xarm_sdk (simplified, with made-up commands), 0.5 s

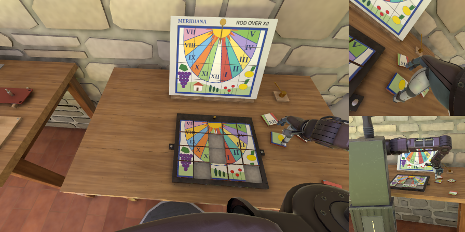R 322 -476 897, 0 0 -100, 89 -46 0, 74, tips 12 -4 104, 20 83 106, 5 83 105, -8 34 55, -18 33 50. Base. Camera 119 -17 1432, 55 -10 -83, -19 -98 0
arm.set_servo_cartesian([322.3, -476.5, 896.8, -179.8, 0.0, 62.9])
arm.set_gripper_position(785)
arm.move_thumb(12.1, -4.2, 104.5)
arm.move_index(20.0, 82.9, 105.7)
arm.move_middle(5.4, 82.8, 105.0)
arm.move_ring(-8.1, 33.8, 55.1)
arm.move_little(-18.0, 32.9, 49.9)
base.move(0.0, 0.0, 0.0)

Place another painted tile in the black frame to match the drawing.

arm.set_servo_cartesian([316.7, -486.9, 887.5, -179.8, -0.1, 61.5])
arm.move_thumb(12.2, -4.2, 104.5)
arm.move_index(19.9, 82.8, 105.7)
arm.move_middle(5.4, 82.9, 105.0)
arm.move_little(-17.5, 32.9, 49.6)
base.move(-0.1, 0.0, 0.0)
